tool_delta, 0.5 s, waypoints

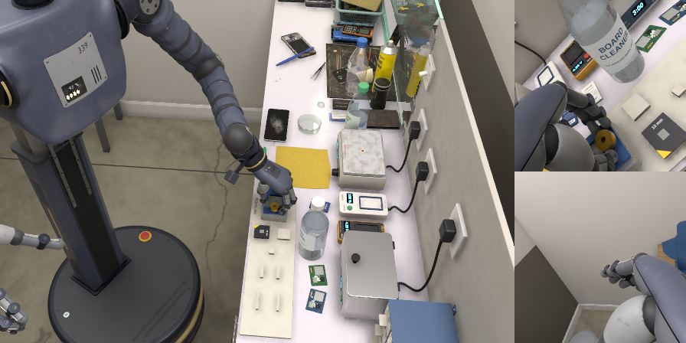R -290 597 351, 83 54 -13, -13 -3 -99, 96, tips 15 -12 123, 21 106 124, 4 106 125, -13 107 122, -28 104 102. L 51 1039 830, -1 100 -1, -95 -1 30, 26, tips 15 -26 124, 24 -67 126, 6 -67 125, -10 -40 66, -22 -39 59. Base. Camera 1097, 0 74 68, 100 -1 0

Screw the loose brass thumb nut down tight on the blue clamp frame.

R500500500 L501501501501498384500t500500500i500501500m500500500r500500500l500500500 B500500500
